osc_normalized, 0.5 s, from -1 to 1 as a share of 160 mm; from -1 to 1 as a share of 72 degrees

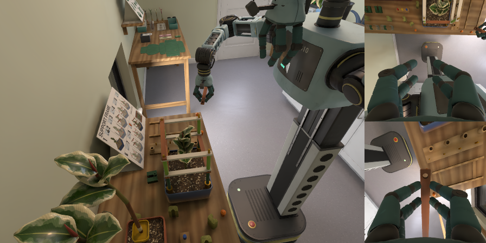R 384 -235 267, 0 0 -100, 95 -32 0, 12, tips 19 -13 130, 19 14 130, -19 14 130, -19 -14 130. L 284 138 624, 0 0 -100, 0 -100 0, 30, tips 19 23 131, 19 -23 131, -19 -23 131, -19 23 131. Base. Camera 564 592 834, -6 -76 -65, -99 12 -6

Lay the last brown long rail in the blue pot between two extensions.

[-0.025, 0.742, 0.212, -0.005, 0.000, 0.078, 1.00, 0.000, 0.000, 0.000, 0.000, 0.000, 0.000, 0.000, 0.000, 0.000, 0.000, 0.000, 0.000, 0.001, 0.006, -0.001, 0.000, 0.000, 0.000, 0.47, 0.000, 0.000, 0.000, 0.000, 0.000, 0.000, 0.000, 0.000, 0.000, 0.000, 0.000, 0.000, 0.000, 0.000, 0.000]
